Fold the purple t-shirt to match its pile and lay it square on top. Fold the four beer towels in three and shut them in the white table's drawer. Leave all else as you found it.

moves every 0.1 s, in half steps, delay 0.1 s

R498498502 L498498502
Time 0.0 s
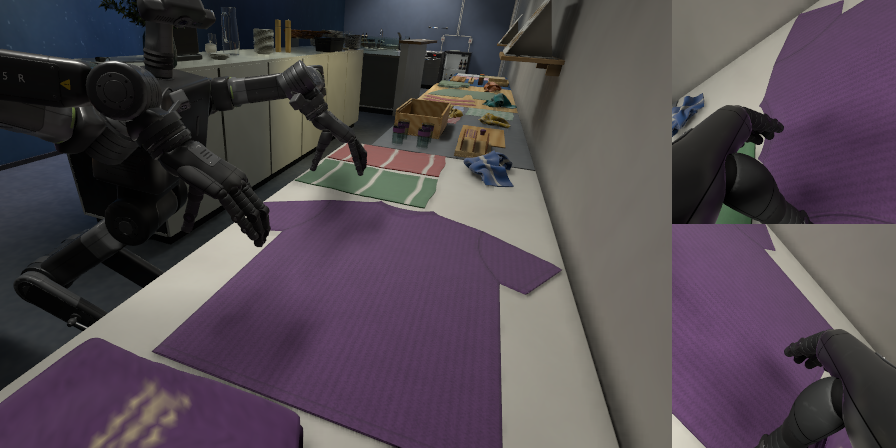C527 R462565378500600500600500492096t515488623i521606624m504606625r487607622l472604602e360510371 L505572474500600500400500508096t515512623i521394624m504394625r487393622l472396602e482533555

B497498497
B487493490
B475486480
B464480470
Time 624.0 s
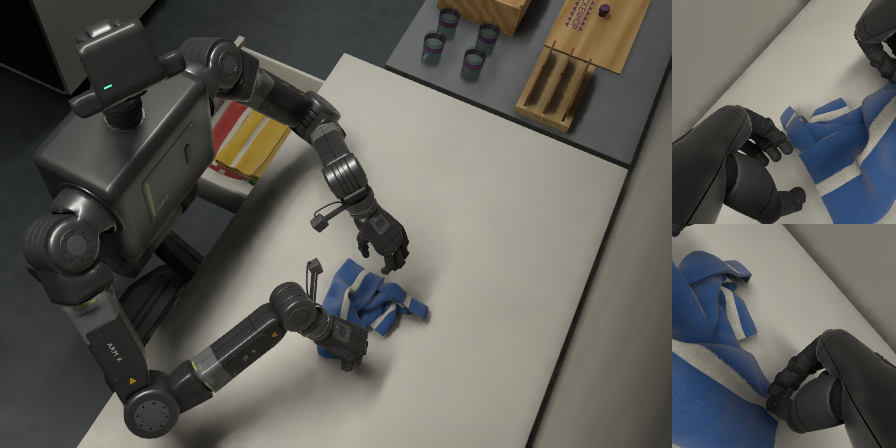C560 R523864386502600500598498480000t517536625i521550625m507550626r488547621l473549609e434835347 L538849430502600499421502561037t515479624i521428626m504427625r487426622l472424609e503839513

R494480474 L503494510500488500500
R496482476500498498500 L503494510500488500500
R500484482500498498500 L501496510500490500500
R507484487500496498500 L501494510500490500500
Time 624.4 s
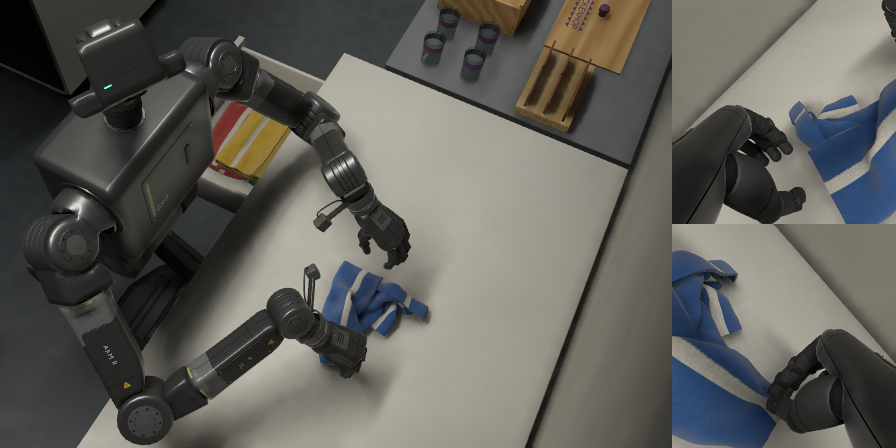C560 R523860381503600500598497481000t517536625i521550625m507550626r488547621l473549609e433833344 L539848432501600498416502555037t515479624i521427626m504427625r487426622l472424609e503840513

R515486489500496498500 L501494510500490500500
R519486488500494498500 L501496508502490500500
R523488490500494498500 L501496508502488500500
R525488490500494498500 L503496508500488500500
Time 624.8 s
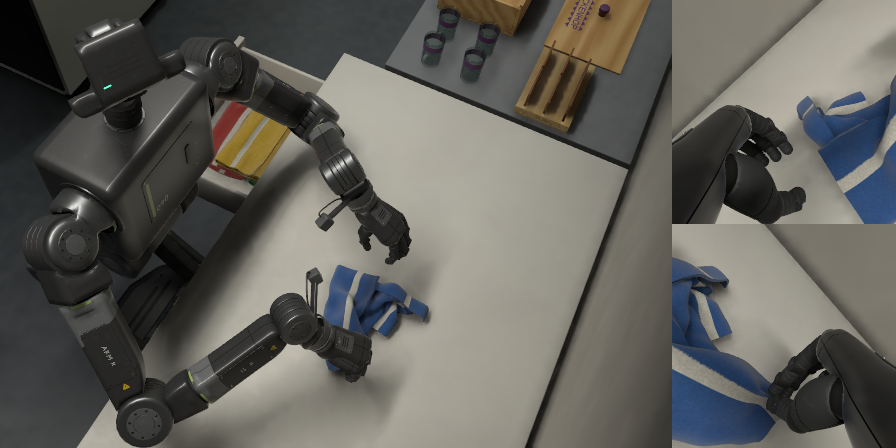C560 R526858378504600500599496484000t517536625i521550625m507550626r488547621l473549609e434831343 L539848434501600499413502548037t515479624i521427626m504427625r487426622l472424609e503840513

R525490490500494498500 L503496510500490500500
R523492490500494498500 L501496510500490500500
R524492494500494498500 L501496510500490500500
R524492498500492498500 L501496508500488500500
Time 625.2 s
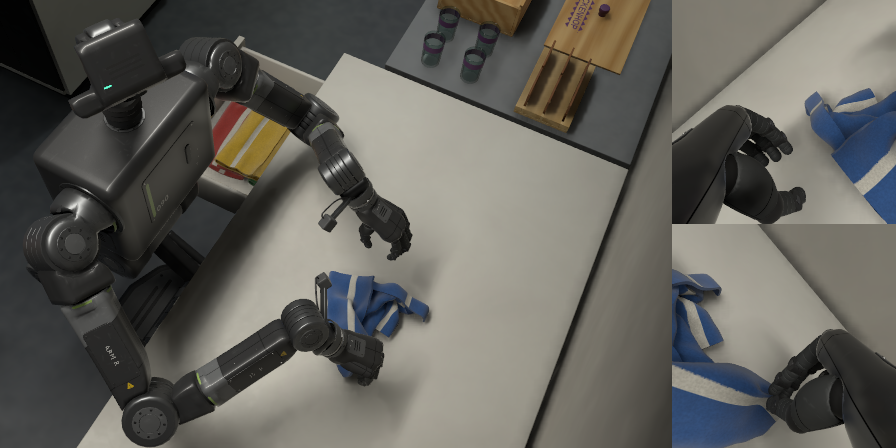C560 R531856376505600500599495488000t517536625i521550625m507550626r488547621l473549609e437829343 L540847436501600499409502541037t515479624i521427626m504427625r487426622l472424609e502840512

R524494502500492498500 L501496508500490498500
R524494504500494498500 L501496508500490498500
R525494508500494498500 L501498510502490500500
R525494510500494498500 L501496508500488500500
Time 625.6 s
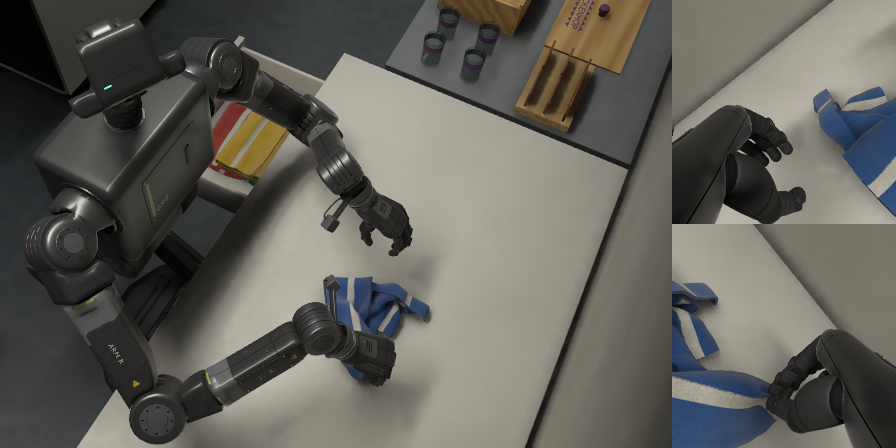C560 R536855376506600500600494493000t517536625i521550625m507550626r488547621l473549609e440827344 L541847437502600499406502534037t515479624i521427626m504427625r487426622l472424609e502841512

R523496510500494498500 L501496506500490500500
R519496510500494498500 L501498506500492500500
R513498509
R508498505 L498498504500496500500
